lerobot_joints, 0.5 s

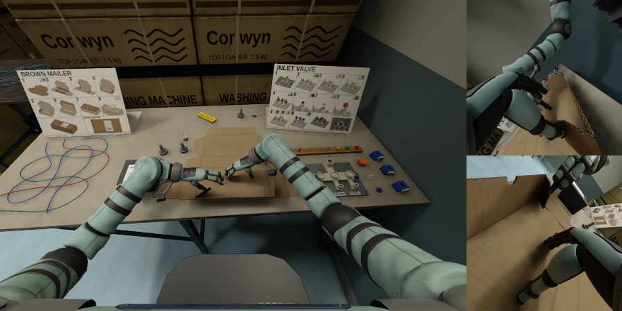R joints 36 13 -27 75 88 -94 -32, 456 -28 893, 1 3 -100, -2 100 3, 81, tips 13 -11 103, 18 90 104, 4 90 105. L joints 17 32 -23 102 115 -73 -44, 379 73 958, 4 -52 -85, -6 85 -52, 61, tips 12 -2 105, 18 -75 106, 4 -75 105. Torso joints 354. Base. Head 0 49. Camera 83 0 1481, 64 0 -77, 0 -100 0
{"right_j1.pos": 36.2, "right_j2.pos": 13.0, "right_j3.pos": -26.8, "right_j4.pos": 75.5, "right_j5.pos": 88.4, "right_j6.pos": -93.5, "right_j7.pos": -31.7, "right_grip.pos": 100, "right_thumb_x.pos": 12.9, "right_thumb_y.pos": -10.6, "right_thumb_z.pos": 103.2, "right_index_x.pos": 18.0, "right_index_y.pos": 89.6, "right_index_z.pos": 104.0, "right_middle_x.pos": 3.7, "right_middle_y.pos": 90.2, "right_middle_z.pos": 105.4, "left_j1.pos": 16.5, "left_j2.pos": 31.8, "left_j3.pos": -23.5, "left_j4.pos": 101.8, "left_j5.pos": 114.7, "left_j6.pos": -73.0, "left_j7.pos": -44.3, "left_grip.pos": 76, "left_thumb_x.pos": 11.8, "left_thumb_y.pos": -1.8, "left_thumb_z.pos": 104.9, "left_index_x.pos": 17.6, "left_index_y.pos": -75.4, "left_index_z.pos": 105.6, "left_middle_x.pos": 3.5, "left_middle_y.pos": -75.3, "left_middle_z.pos": 105.3, "t1.pos": 354.4, "forward.pos": 0.0, "left.pos": 0.0, "turn_left.pos": 0.0, "pan.pos": 0.0, "tilt.pos": 48.8}

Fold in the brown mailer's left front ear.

{"right_j1.pos": 36.7, "right_j2.pos": 12.5, "right_j3.pos": -27.7, "right_j4.pos": 73.5, "right_j5.pos": 87.0, "right_j6.pos": -93.6, "right_j7.pos": -31.6, "right_grip.pos": 100, "right_thumb_x.pos": 13.8, "right_thumb_y.pos": -9.2, "right_thumb_z.pos": 104.0, "right_index_x.pos": 18.0, "right_index_y.pos": 90.3, "right_index_z.pos": 104.0, "right_middle_x.pos": 3.8, "right_middle_y.pos": 88.2, "right_middle_z.pos": 107.3, "left_j1.pos": 17.5, "left_j2.pos": 31.0, "left_j3.pos": -24.6, "left_j4.pos": 102.4, "left_j5.pos": 113.1, "left_j6.pos": -71.8, "left_j7.pos": -42.7, "left_grip.pos": 73, "left_thumb_x.pos": 12.2, "left_thumb_y.pos": -4.0, "left_thumb_z.pos": 104.9, "left_index_x.pos": 17.6, "left_index_y.pos": -75.6, "left_index_z.pos": 105.5, "left_middle_x.pos": 3.6, "left_middle_y.pos": -75.5, "left_middle_z.pos": 105.3, "t1.pos": 353.8, "forward.pos": 0.0, "left.pos": 0.0, "turn_left.pos": 0.0, "pan.pos": 0.0, "tilt.pos": 48.8}
